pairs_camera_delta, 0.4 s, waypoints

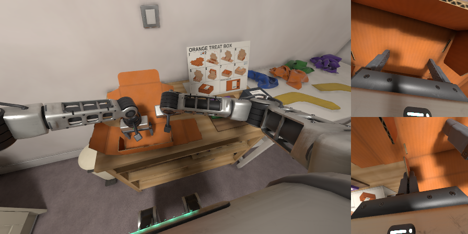R -40 -12 598, -10 18 98, -98 16 -13, 3. L -173 88 582, -1 58 81, -98 15 -12, 100. Base. Head -15 50. Camera 517, 0 -64 -76

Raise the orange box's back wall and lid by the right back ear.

R: position x=+2 y=+35 z=-8 rotation rx=-2.1 ry=-0.6 rz=-1.1 grip=+1 | L: position x=-3 y=+9 z=+11 rotation rx=+0.3 ry=-1.1 rz=-1.1 grip=+1 | base forward=+0 left=+0 turn_left=+0.0
